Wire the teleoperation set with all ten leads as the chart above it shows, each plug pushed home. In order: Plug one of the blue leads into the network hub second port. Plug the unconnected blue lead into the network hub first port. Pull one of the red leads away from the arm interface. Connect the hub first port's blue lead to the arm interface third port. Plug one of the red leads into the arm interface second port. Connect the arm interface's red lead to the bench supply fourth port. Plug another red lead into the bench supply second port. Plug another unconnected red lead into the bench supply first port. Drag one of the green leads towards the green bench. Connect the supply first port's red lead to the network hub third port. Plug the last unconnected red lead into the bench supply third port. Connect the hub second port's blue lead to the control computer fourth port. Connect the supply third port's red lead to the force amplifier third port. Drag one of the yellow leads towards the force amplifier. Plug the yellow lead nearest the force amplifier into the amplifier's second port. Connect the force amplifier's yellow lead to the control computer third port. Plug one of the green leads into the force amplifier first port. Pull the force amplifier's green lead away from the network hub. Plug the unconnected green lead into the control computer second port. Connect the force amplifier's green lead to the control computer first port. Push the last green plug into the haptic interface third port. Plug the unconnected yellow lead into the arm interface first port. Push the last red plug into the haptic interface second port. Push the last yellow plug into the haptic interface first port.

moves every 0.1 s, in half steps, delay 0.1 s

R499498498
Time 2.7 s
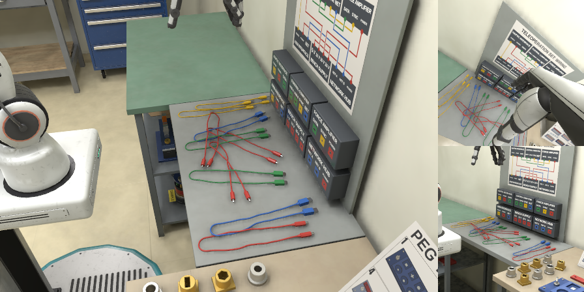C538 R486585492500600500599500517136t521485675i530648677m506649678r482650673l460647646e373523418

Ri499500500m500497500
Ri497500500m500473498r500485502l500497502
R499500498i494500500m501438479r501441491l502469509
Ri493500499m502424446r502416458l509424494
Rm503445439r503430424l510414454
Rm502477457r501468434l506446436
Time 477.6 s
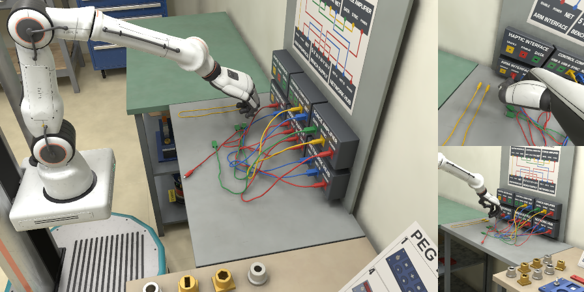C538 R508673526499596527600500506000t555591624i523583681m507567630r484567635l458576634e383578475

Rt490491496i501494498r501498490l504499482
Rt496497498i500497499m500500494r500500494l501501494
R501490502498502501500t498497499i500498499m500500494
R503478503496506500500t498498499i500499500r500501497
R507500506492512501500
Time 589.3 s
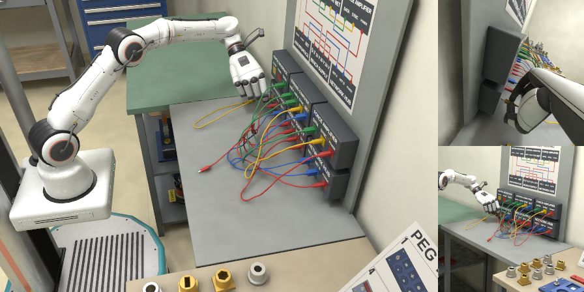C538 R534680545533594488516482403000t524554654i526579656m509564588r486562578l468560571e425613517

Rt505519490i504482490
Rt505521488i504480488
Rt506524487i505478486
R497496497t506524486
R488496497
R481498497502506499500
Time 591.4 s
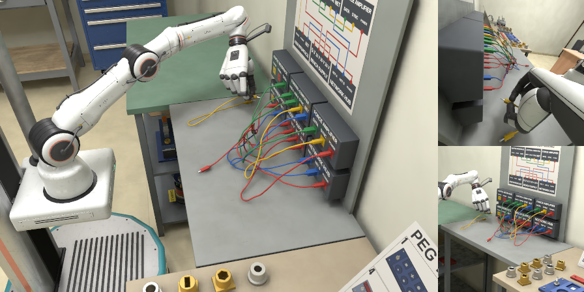C538 R523678547530594483464495407000t525554655i528579657m509564588r486562579l468560572e433629523

R503498492496476502500i498489493m499500500r500500499
R503498492496468500500t504513493i501488493m500499501r500499500l501499501
R503500492496466500500t504516492i502486492m500499502r500499501
R503500492496466500500t504518490i503484490
R503500492496468500500t504521488i503482488
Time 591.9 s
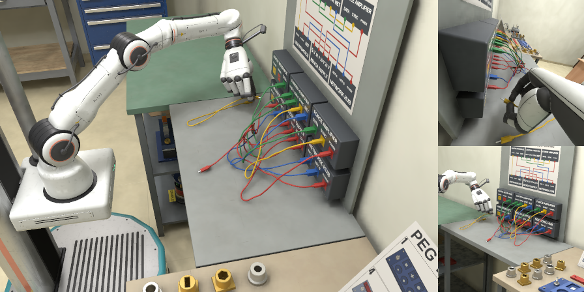C538 R525679545532594486485491402000t525554655i527579657m509564588r486562578l468560571e427617519

R504498494493468499500t505523487i505480487
R505498496493466499500t505525486i505478486
R507500495496468500500
R508502494496472502500
R516502497498482501500
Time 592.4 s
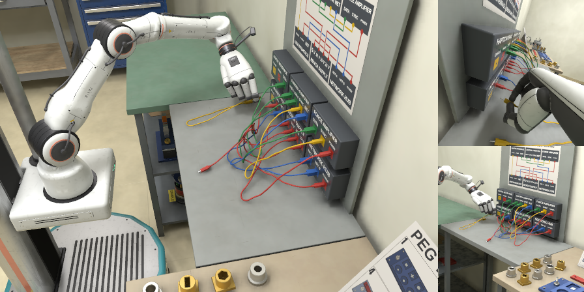C538 R527679544536593491516485402000t525554655i526579657m509564589r486562579l468560572e419605513

R524502500
R520502500t504522487i504480487
R508498499499500498500t504518490i503484490m500500499r499501499l500500499
Rt503513493i502488493m500501498r499501498l500501499
Rt503511494i502490494m500500499r500500499l501500500
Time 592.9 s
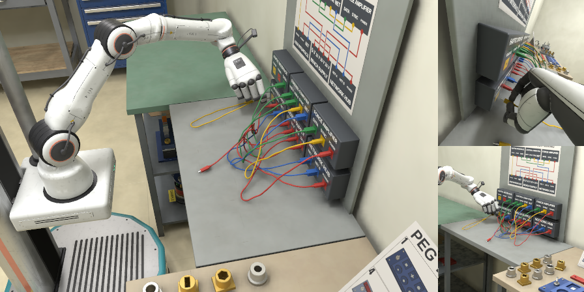C538 R531680544536593493523484404000t525554655i526579657m509564589r486562579l468560571e420605513

hold
R502500499m500499501r500500501
R505500502
R507500501
R506498499
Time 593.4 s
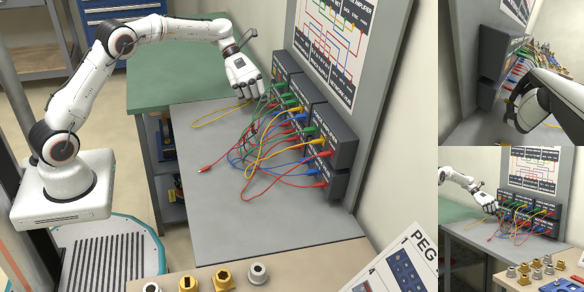C538 R532681545536593493523484404000t525554655i526579657m509564588r486562579l468560571e420606513

R506498498
R506496499
hold
R504498498
hold
